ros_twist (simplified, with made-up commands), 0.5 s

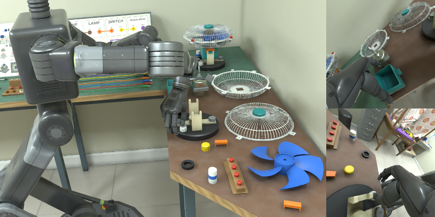R 386 -185 54, 3 2 -100, -75 -66 -4, 40, tips 16 19 124, 23 74 126, 7 75 125, -10 40 66, -21 39 59. L 487 186 80, 0 0 -100, -96 27 0, 96, tips 16 11 123, 24 -104 125, 7 -105 125, -10 -40 66, -21 -39 60. Camera 110 -1194 688, 19 86 -47, 96 -26 -7

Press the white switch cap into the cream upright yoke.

right_twist: {linear: {x: -0.034, y: -0.070, z: 0.074}, angular: {x: 0.00, y: 0.00, z: 0.38}}
right_gripper: {position: 0.042}
right_thumb: {thumb_x: 0.000, thumb_y: -0.002, thumb_z: 0.002}
right_index: {index_x: 0.000, index_y: 0.002, index_z: 0.000}
right_middle: {middle_x: 0.000, middle_y: 0.000, middle_z: 0.000}
right_ring: {ring_x: 0.000, ring_y: 0.000, ring_z: 0.000}
right_little: {little_x: 0.000, little_y: 0.000, little_z: 0.000}
left_twist: {linear: {x: 0.003, y: -0.001, z: -0.001}, angular: {x: 0.00, y: 0.00, z: 0.00}}
left_gripper: {position: 0.096}
left_thumb: {thumb_x: 0.000, thumb_y: 0.000, thumb_z: 0.000}
left_index: {index_x: 0.000, index_y: 0.000, index_z: 0.000}
left_middle: {middle_x: 0.000, middle_y: 0.000, middle_z: 0.000}
left_ring: {ring_x: 0.000, ring_y: 0.000, ring_z: 0.000}
left_little: {little_x: 0.000, little_y: 0.000, little_z: 0.000}
